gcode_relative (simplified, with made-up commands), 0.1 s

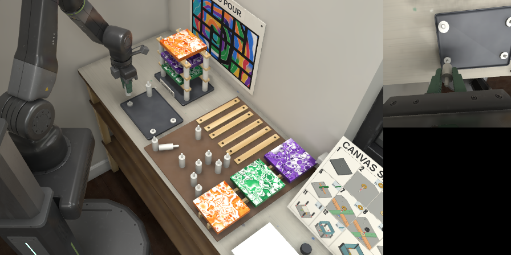R 385 -220 900, 0 0 -100, -81 -58 0, 20. Base. Camera -627 -461 1919, 63 0 -78, 0 -100 0

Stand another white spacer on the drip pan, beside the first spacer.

G91 G1 X-0.7 Y-0.1 Z-12.2 A0.0 B0.0 C0.0 S0.5
